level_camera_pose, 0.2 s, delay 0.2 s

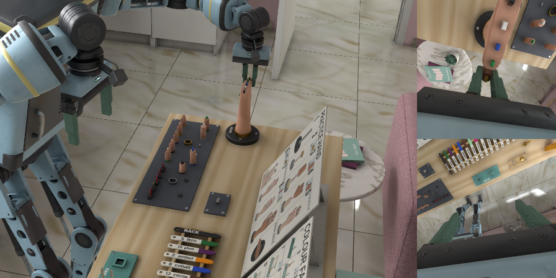R -212 671 1036, 0 100 0, -39 0 -92, 110. L 160 943 1724, 0 100 0, -98 0 19, 17. Base. Camera 1100, 2 56 83, 100 -3 0
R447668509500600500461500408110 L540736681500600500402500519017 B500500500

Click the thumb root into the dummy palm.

L540737681500600500402500519000
